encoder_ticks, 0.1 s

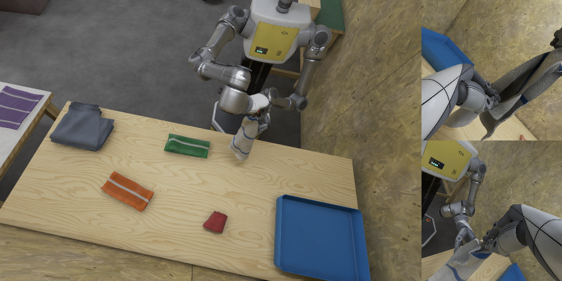R joints 85 36 -32 64 124 -108 -66, 658 -81 470, -6 25 -97, -61 76 23, 0, tips 17 44 135, 26 55 136, 6 56 135, -11 51 131. L joints 27 11 -50 113 -34 -66 138, 629 -60 289, 63 -75 -18, -76 -64 -1, 0, tips 19 -50 133, 27 -55 136, 6 -47 133, -11 -51 131. Torso joints 771. Base. Camera 1136 -251 1150, -43 0 -90, -15 99 8
3017,2460,1682,2773,3464,824,1293,0,17,44,135,26,55,136,6,56,135,-11,51,131,2360,2172,1479,3334,1658,1302,3620,0,19,-50,133,27,-55,136,6,-47,133,-11,-51,131,771,0,0,2048

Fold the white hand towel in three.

3006,2483,1662,2811,3477,870,1325,0,24,88,107,17,27,121,5,43,128,-11,52,132,2371,2236,1490,3389,1765,1308,3567,0,24,-91,107,17,-27,121,5,-38,128,-11,-52,131,771,0,0,2048
